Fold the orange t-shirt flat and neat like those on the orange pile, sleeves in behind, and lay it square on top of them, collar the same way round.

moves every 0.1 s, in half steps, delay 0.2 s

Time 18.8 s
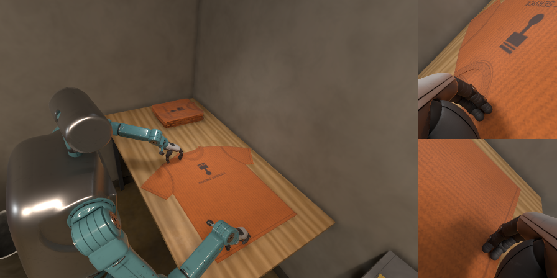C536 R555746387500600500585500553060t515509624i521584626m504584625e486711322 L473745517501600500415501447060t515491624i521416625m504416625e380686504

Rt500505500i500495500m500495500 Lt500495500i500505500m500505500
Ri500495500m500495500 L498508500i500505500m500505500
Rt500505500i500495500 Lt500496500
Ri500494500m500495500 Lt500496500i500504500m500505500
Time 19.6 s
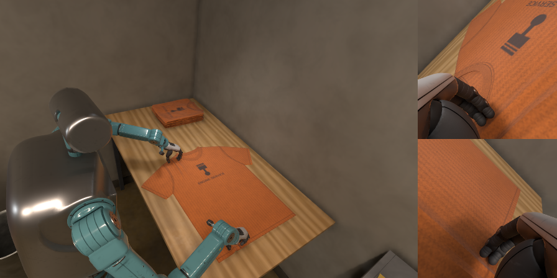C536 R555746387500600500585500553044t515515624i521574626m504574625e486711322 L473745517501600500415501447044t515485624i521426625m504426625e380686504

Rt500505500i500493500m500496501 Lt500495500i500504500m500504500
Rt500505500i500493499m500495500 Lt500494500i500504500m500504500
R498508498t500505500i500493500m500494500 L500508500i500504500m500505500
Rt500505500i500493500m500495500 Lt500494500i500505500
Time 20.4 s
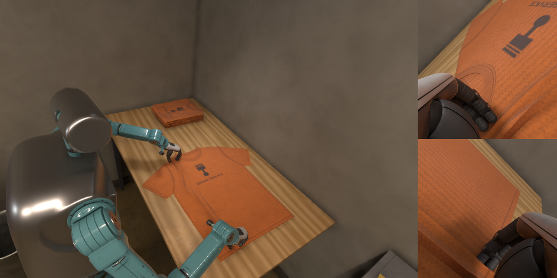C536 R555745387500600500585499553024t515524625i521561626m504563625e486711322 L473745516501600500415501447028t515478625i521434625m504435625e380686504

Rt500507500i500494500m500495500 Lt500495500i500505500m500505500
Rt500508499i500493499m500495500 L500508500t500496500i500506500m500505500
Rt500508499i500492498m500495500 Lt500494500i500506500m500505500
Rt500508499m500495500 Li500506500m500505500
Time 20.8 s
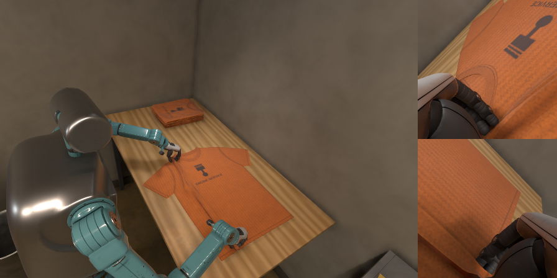C536 R555745387500600500585500553012t515529625i521554626m504557625e486711322 L473745517501600500415501447017t516472625i521439626m504441625e380686504

R500506500t500502500m500495500 L498506500t499494500i500507500m500505500
Rt500502499m500494500 Lt499493500i500507499m500506500
R500508500t500510498i499494498m500497499 Lt499493499i500508498m500506499
Rt502525492i497485494m500494496 L498508500t499496499m500506499
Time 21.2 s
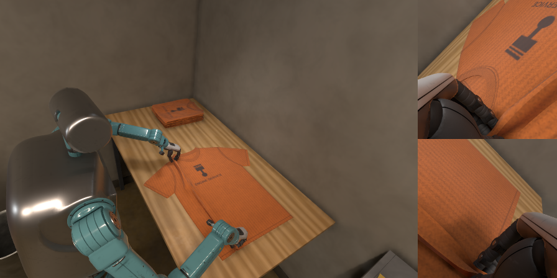C536 R555745387500600500585500553004t515532625i522550625m504552626e486711322 L473745517501600500415501447007t516468625i521445626m504446626e380686504

Rt504537484i496477488m501490493 Lt501482494i499511496m501506497
Rt504541480i495475486m501488493 Lt502469487i498520491m501510494
Rt504540480m500488493 Lt504459479i497526486m502513492
L500506500
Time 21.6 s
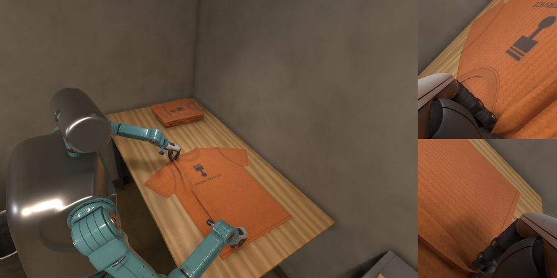C536 R555745387500600500585500553001t516533625i523548625m505550625e486711322 L473745517501600500415501447002t516467625i521449626m504450626e380686504

Ri496474485 Li497526486m503512493
Lt505460480
L498508500
Lt504459480m504513493
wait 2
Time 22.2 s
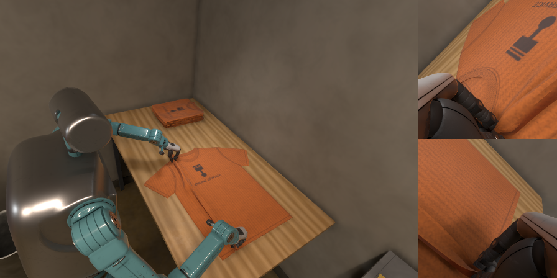C536 R555745387500600500585500553000t515534625i521549625m505550625e486711322 L473745517501600500415501447000t516465625i521450626m502450625e380686504

R502508498
Lt504459479
hold
L500506500
hold
L500508500
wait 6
L500506500
R502506500
hold
hold
R500508498
hold
hold
R502496498 L500496502
R506486498 L500486504
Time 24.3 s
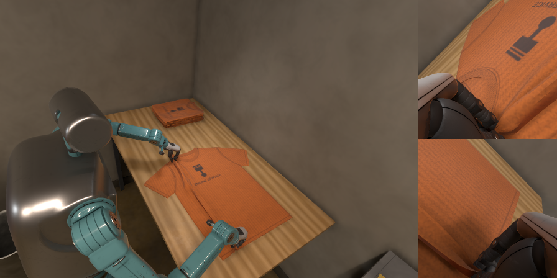C536 R555745387500600500585500553000t515534625i521549625m505550625e486711322 L473745517501600500415501447000t516465625i521450626m502450625e380686504

R508474499 L500474506
R508466501 L502466506500500502500
R508464501 L503464508
R508464501 L505464508
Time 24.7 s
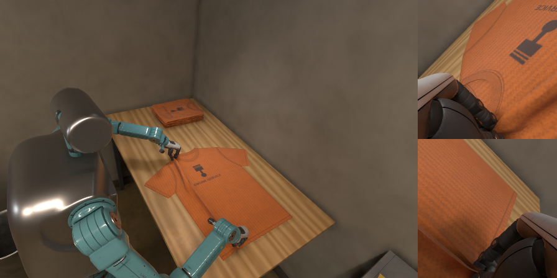C536 R556742387500600500585500553000t515534625i521549625m505550625e487710322 L473741517500600500415500447000t516465625i522450626m502450626e380684505

R508464503 L507464508
R510462505 L508464505
R510464505 L510464505
R510464505 L510464505
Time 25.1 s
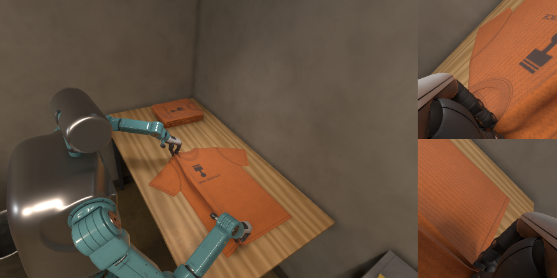C536 R558734387500600500585500553000t515534625i521549625m505550625e490708323 L475734519500600500415500447000t516465625i522450626m502450626e381682506

R511466507 L511466507
R511468507 L511468507
R509472507 L510472505
R506476506 L508476505
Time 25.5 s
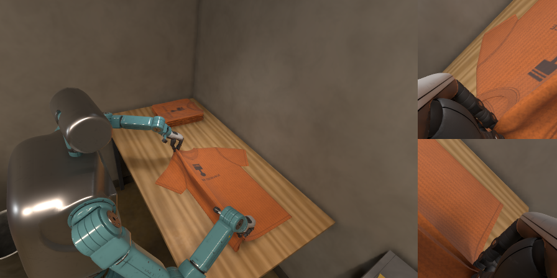C536 R560726389500600500585500553000t515534625i521549625m505550625e494705325 L477726520500600500415500447000t516465625i522450626m502450626e383679507

R504484504 L506486504
R502496502
L500500500
hold
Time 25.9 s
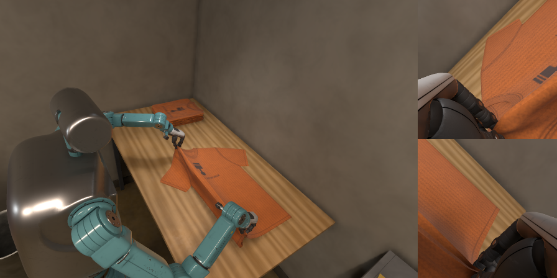C536 R561722390500600500585500553000t515534625i521549625m505550625e497703327 L479722521500600500415500447000t516465625i522450626m502450626e385678507

hold
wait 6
R506484504 L506484504500500498500
R513468509502500498500 L513468509
R517458511502500496500 L517458513502500496500
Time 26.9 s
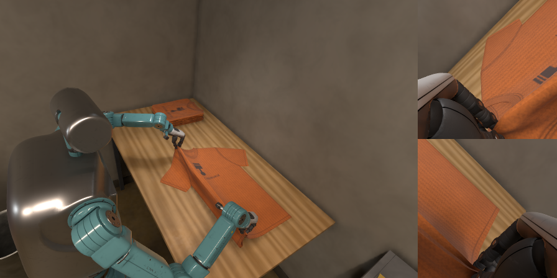C536 R561722390500600500585500553000t515534625i521549625m505550625e497703327 L479722521500600500415500447000t516465625i522450626m502450626e385678507

R519456513502500496500 L519456513504500496500
R521450513502500496500 L521452513504500496500
R523448514504500496500 L523448514502500496500
R523446514504500496500 L523444514502498496500e522476505
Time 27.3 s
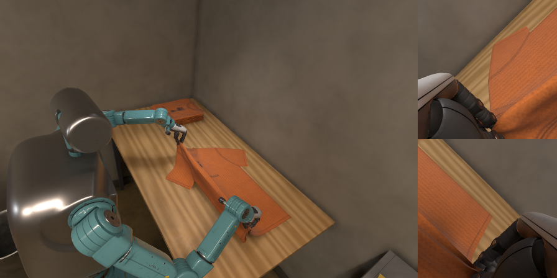C536 R564714392502600501585498553000t515534625i521550625m505550625e500700331 L482714523502600501415503447000t516465625i522450626m502450626e387676508

R523444514504500496500 L523444514504498496500
R523444514502500496500 L523444514504500494500
R523444514502500494500 L523444514504500494500
R523446514504500494500 L523446516504500496500
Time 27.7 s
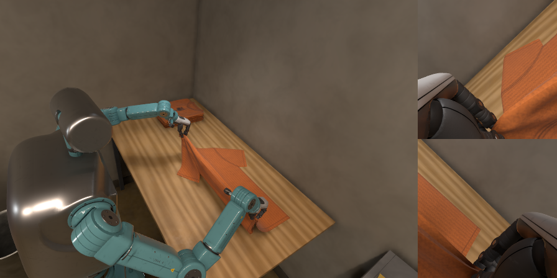C536 R570703395505600503585494553000t515534625i521550625m505550625e505694335 L487703526505600503416506446000t516465625i522450626m502450626e392672509

R523448514504500496500 L521446515504500496500
R521450513504500496500 L521450513504500496500
R519452513502500496500 L519452513502500496500
R519456511502500496500 L517456513502500496500
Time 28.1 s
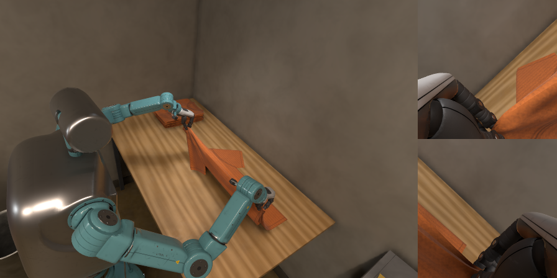C536 R575691399508600505584490553000t515534625i521550625m505550625e509687340 L492691529509599505416510446000t516465625i522450626m502450626e398668509

R515462509502500496500 L515464511502500496500
R508478505 L508478505
hold
hold
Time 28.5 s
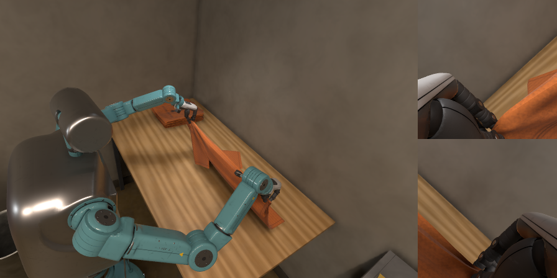C536 R578683401511599507584487553000t515534625i521550625m505550625e512680344 L495683532511599507416513447000t516465625i522450626m502450626e402664508

L500500500
hold
R498502498 L498502500502500500500
R491510493502500498500 L490510495
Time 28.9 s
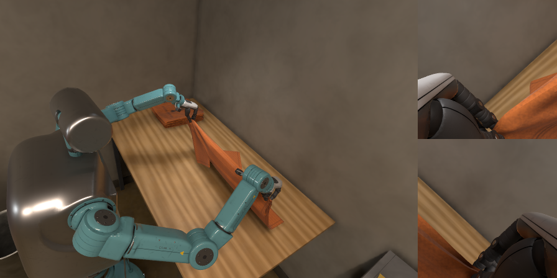C536 R579681401511599507584487553000t515534625i521550625m505550625e513680344 L496681532512599507417514447000t516465625i522450626m502450626e403664508

R483518487 L481520489
R477524486502500498500 L477524486502500498500
R475526484 L477526484
R475528482502500498500 L475528484502502498500
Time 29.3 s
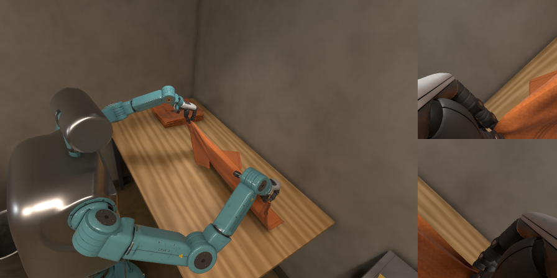C536 R577683400512599508584485553000t515534625i521550625m505550625e511683342 L494683531512599508417514447000t516465625i522450626m502450626e400665509

R473528482 L473528482
R471530482502500498500 L471530482502500498500
R471532480502500498500 L469532482502500498500e456506505
R471534480502500496500 L469534480502500498500
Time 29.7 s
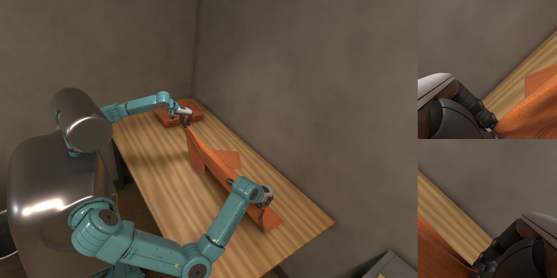C536 R572689397514599509584483552000t515535625i521550625m505550625e508690336 L489689527514599509416517448000t516465625i522450626m502450626e392669509

R469534480504500496500 L469534480502500496500
R466534478504500496500 L467536480502500496500
R466536476502500496500 L467536480504500496500
R466536478502500496500 L466536478504500496500
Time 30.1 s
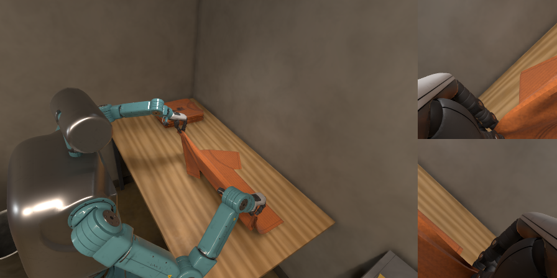C536 R565696393517598511583480552000t515535625i521550625m505550625e502698329 L483696523516598511417520448000t516465625i522450626m502450626e383671510

R466538478502500496500 L464538478502500496500
R466536478504500496500 L464538478502500496500
R464538478504500496500 L464536478504500496500
R466538478502500496500 L466536478504500496500
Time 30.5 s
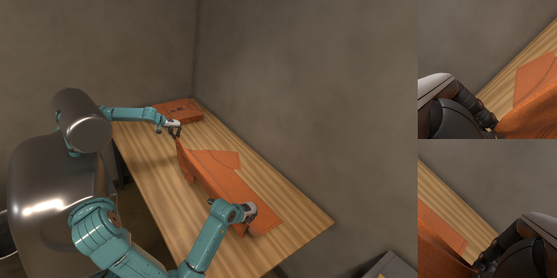C536 R558704388520597513582476552000t515535625i521550626m505550625e494705321 L476704519520597513418524448000t516465625i522450626m502450626e373672509

R466538478502500496500 L466538478502500496500
R466536478504500496500 L465538480502500496500
R466536478504500496500 L465536480504500496500
R466536478502500496500 L466536478504500496500
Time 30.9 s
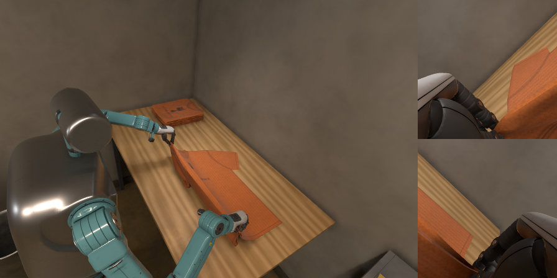C536 R551712383524596515581472551000t515535625i521550626m505550625e484710313 L468712514523596515419528449000t516465625i522450626m502450626e365673508

R469536480502500496500 L468536478502500496500
R469534480502500496500 L469534480502502496500
R471532480502500496500 L469532482502502496500
R471532482504500496500 L471530482502500496500
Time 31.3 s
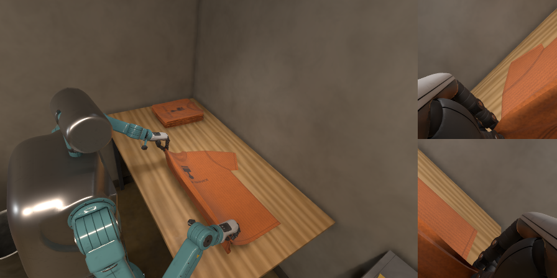C536 R544720379527595517580468550000t515535625i521550626m505550625e473713306 L461720510526595517420532449000t516465625i522450626m502450626e358672506

R473532482 L473530482502500496500
R473530484502500498500 L473530484502500498500
R475526486502500496500 L475528486502500498500
R477526486502500496500 L477524486504500498500
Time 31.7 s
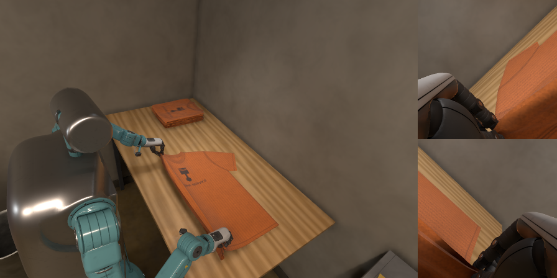C536 R538726375529594519580465550000t515535625i521550626m505550625e462715301 L455726506530594519421535450000t516465625i522450626m502450626e353671505

R481522487 L479522487502500498500
R489512493
L496504498
hold
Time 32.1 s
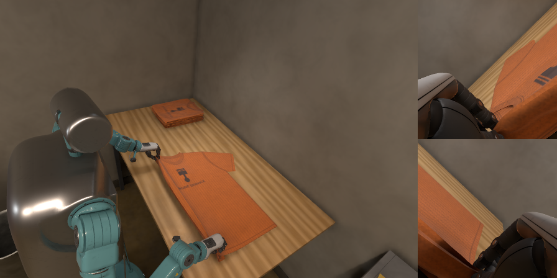C536 R533732372531593520579463549000t515535625i521550626m505550625e453715297 L450731503531593520421537451000t516465625i522450626m502450626e350672503

hold
hold
hold
hold
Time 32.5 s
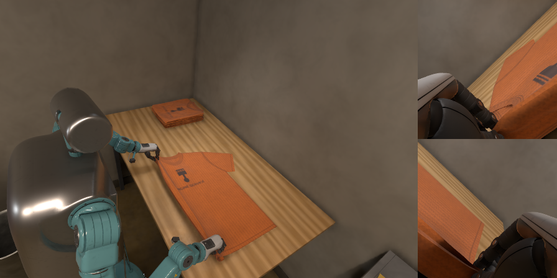C536 R533732372531593520579463549000t515535625i521550626m505550625e452715297 L450732503531593520421537451000t516465625i522450626m502450626e350671503

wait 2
R498502498502500498500 L498502500
R492510495 L494510496502498498500
R485518491502500496500 L485518491504498496500
R481522487504498494500 L479522487504500494500
R477524486 L477524486504500494500
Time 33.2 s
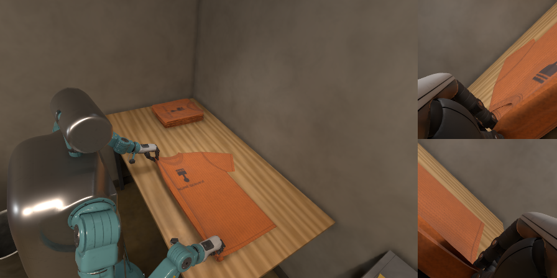C536 R532733371532592521578462549000t515535625i521550626m505550625e450714297 L449733502532592521422538451000t516465625i522450626m502450626e350672503

R475524484504500496500 L477526484504500494500
R475524484504500494500 L475526482
R473526484504500494500 L475524484502500496500
R475524484504500494500 L475522484504500494500
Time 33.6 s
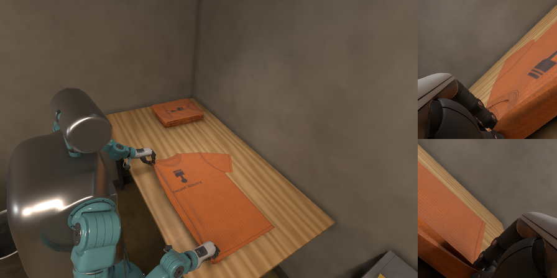C536 R527738368536590523576457548000t515535625i521550626m505550625e442713294 L444738499536590523424543452000t516465625i522450626m502450626e347673501

R477520484504500496500 L475520486504500494500
R479514485502500496500 L479516487
R487508493 L487508493502500498500
R496504498
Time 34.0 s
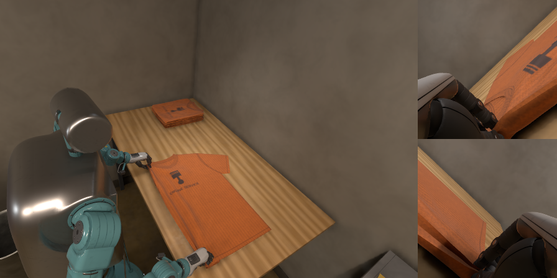C536 R522743365539588525575453548000t515535625i521550626m505550625e432711292 L439743496540588525425547453000t516465625i522450626m502450626e345675500

L500500500
hold
L500500500
Rt504536482i496475486m500489493 Lt504462481i496525487m503512493
Rt502523491i498488494m500498497 Lt502476490i498510495m503503496
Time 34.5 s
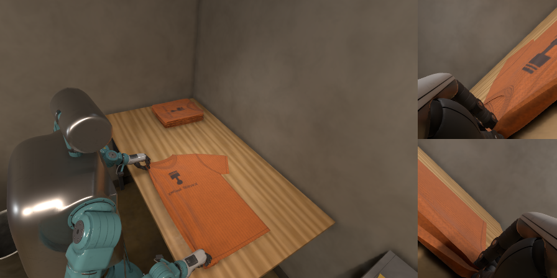C536 R521744364540588525574453547000t515535625i521550626m505550625e430710292 L438743495540588525426548453000t516465625i522450626m502450626e344675499

Rt500502498i500508500m499511499 Lt499498497i499493499m500489499
Rt500491500i500516501m499516500 Lt498509499i500484500m498486500
Rt500488500i501519500m499515500 Lt499512500i501483500m498485500
Rt500489501i500513499 Li501486500
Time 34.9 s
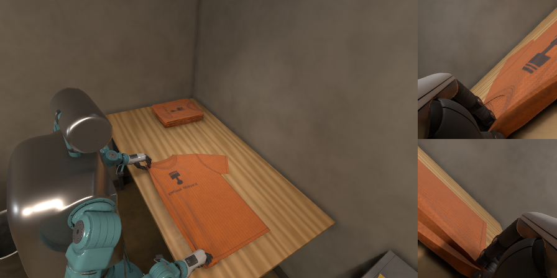C536 R521744364540588525574453547005t515537623i521555626m505557625e430710292 L438743495540588525426548453004t516463624i520445625m505443625e344675499

Rt500496501i500503499m500503501 Lt500504501i500496500m500496500
hold
Rm500499500 Li500502500
Ri500499500 Lm500501500
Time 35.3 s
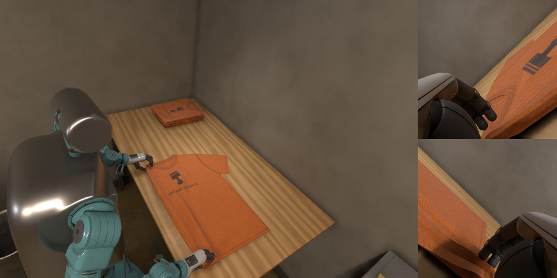C536 R521743364540588525574453547027t515527624i521569625m504569625e430710292 L438743495540588525426548453027t515473624i521431625m504432625e344675499

Li500501500
Rt500498500 Lt500502500
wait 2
R492494495496500506500t500493500i500504500m500504500 L492494495495500508500t500506500i500496500m500496500
R485484489491502515500t500486499i500509500m500510500 L485486489491500515500t500513500i500490500m500490500
R487476491489502519500t500488500i500509500 L489476491489500519500t500512500i500490500m500490500
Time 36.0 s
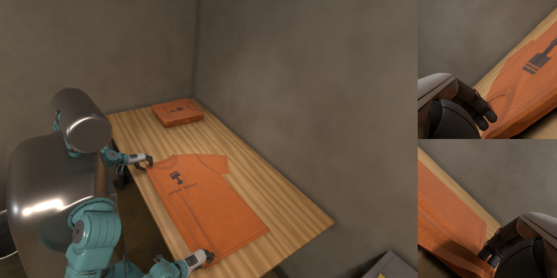C536 R520743364539588525575453548026t515527624i521568625m504568625e430710292 L438743495539588525425547453025t515473624i521433626m504433625e344675499

R496470496487500523500t500495500 L496470496487500521500t500506500
R502464502486500525500 L500464502484500523500t500501500
R506458504484500523500 L504460504484500525500
R508458505485500521500 L510458505486500523500
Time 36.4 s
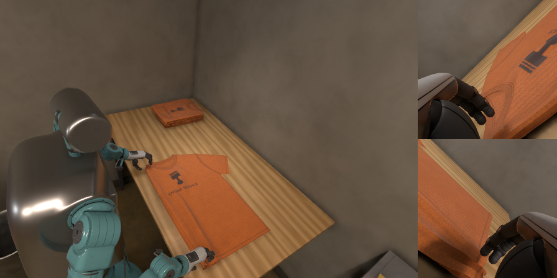C536 R518738362526595517581469550048t515515624i521577625m504577625e436709289 L435738493526595517420531449047t515485624i521422626m504422625e344668502

R515462509489500519500 L515460509487500519500
R527464516491500517500 L525464516491500515500
R538466524491500513500 L538466524493500513500
R546468529493500511500 L548470529493500511500
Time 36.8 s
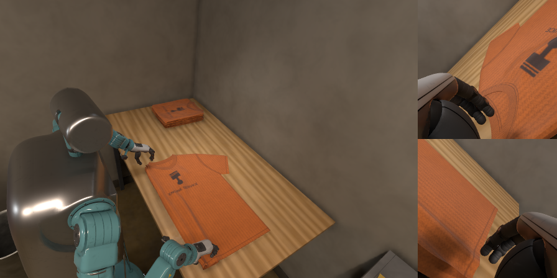C536 R519731363513599509584484552047t515515624i521577625m504578625e453709290 L437731494512599508417515447047t515484624i521422626m504422625e346662504

R552472533493500511500 L552472533493500511500e543532511
R554476534495500510500 L552476533493500511500
R548480531495500508500 L548480531495500508500
R529488520 L529488518496500504500
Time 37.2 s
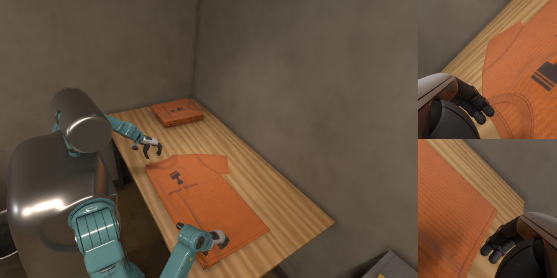C536 R530724370503600502585496553047t515516624i521577625m504578625e472709298 L447723501503600502416504447047t515484624i521422626m504422625e353667506

R511494507 L511496507
hold
hold
R521502515t500498500i500503500m500503500 L521500513t500502500i500498500m500498500
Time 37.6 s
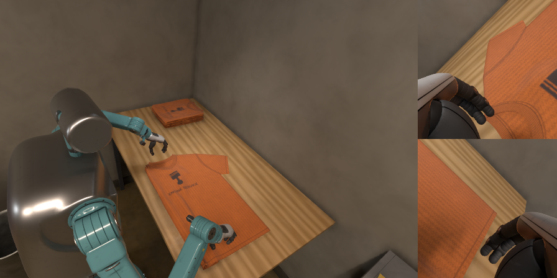C536 R535721373500600500585500553047t515516624i521577625m504578625e482708305 L452721504500600500415500447047t515484624i521422626m504422625e360672507

R540502527t500494500i500507500m500507500 L542502525t500506500i500494500m500494500
R555504536500498502500m500506500 L556504532m500494500
R559506540 L561504536
R561506542 L563506538
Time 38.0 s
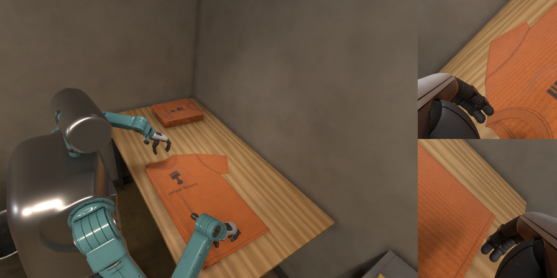C536 R540722377500600500585500553055t515512624i521582625m504582625e485707308 L458722507500600500415499447054t515488624i521418626m504418625e364674507

R561508542 L563508538
R563510542 L563510538
R563514540 L563514538
R559518538 L561518536
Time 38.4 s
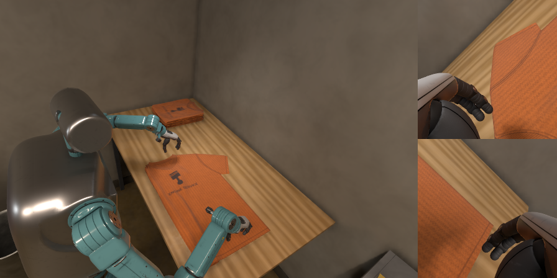C536 R553723386499600500584501554059t515510624i521584625m504584625e492705319 L471723515499600499415499447059t515490624i521416626m504416625e376680506

R557524536 L559522536
R550532535 L552532533
R546540531 L546540529
R540544525 L540544525
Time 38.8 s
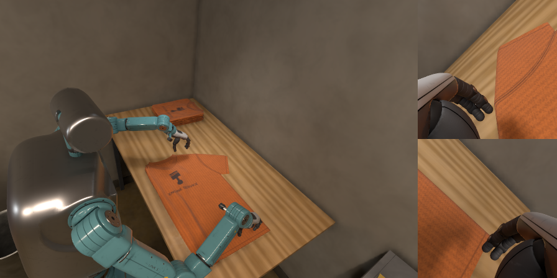C536 R566728394499600500584501554059t515510624i521584625m504584625e498702329 L484727523499600499415499447059t515490624i521416626m504416625e390684504

R533542520 L534540522
R519526513 L521524513
hold
hold
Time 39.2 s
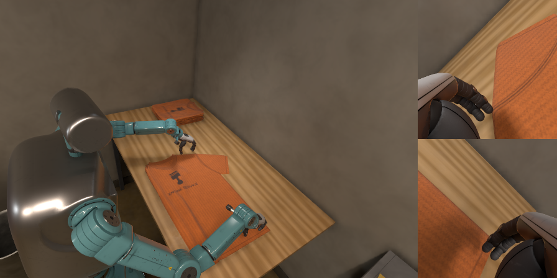C536 R574736399499600500584501554059t515510624i521584625m504584625e501700338 L492736528499600499415499447059t515490624i521416626m504416625e400686501

hold
R502514500 L500514502
R504526500 L502528502
R502532502 L502532500e504506494
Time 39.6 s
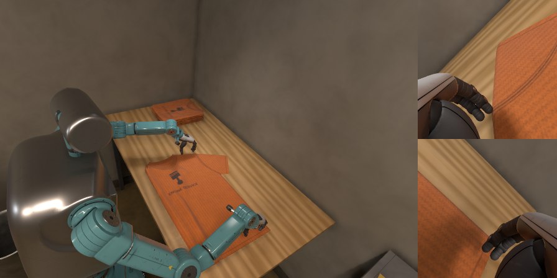C536 R574737399500600500584500554059t515510624i521584625m504584625e501700338 L493736528500600500415500447059t515490624i521416626m504416625e401686500

R502528502500502498500 L500528500502500498500e502504496
R500518500 L500518502e500502498
hold
hold
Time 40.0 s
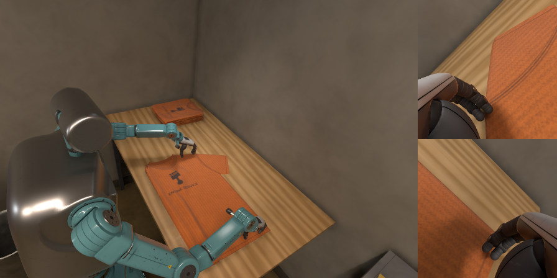C536 R575743399500600500585500553059t515510624i521584625m504584625e500700339 L493743528500600500415501447059t515490624i521416626m504416625e401688499

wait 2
R500502500 L500502500
R500506500 L500506500
R500508500 L500508500
R500508500 L500508500
